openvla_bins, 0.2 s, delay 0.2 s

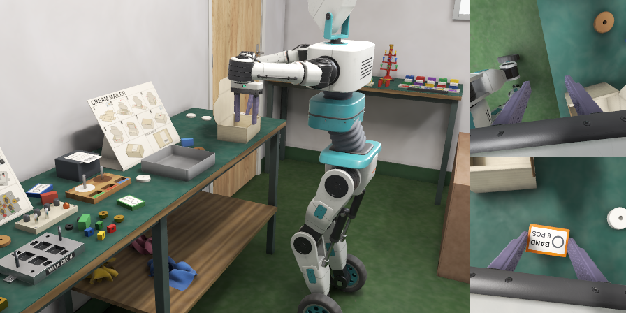R 28 -230 2520, -20 98 6, -83 -20 52, 79. L 47 -155 2037, -1 94 34, -88 -17 45, 70. Base. Camera 696, 1 -94 -34

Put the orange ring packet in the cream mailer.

149 124 93 128 125 127 153 128 128 128 128 128 128 140 128 128 128
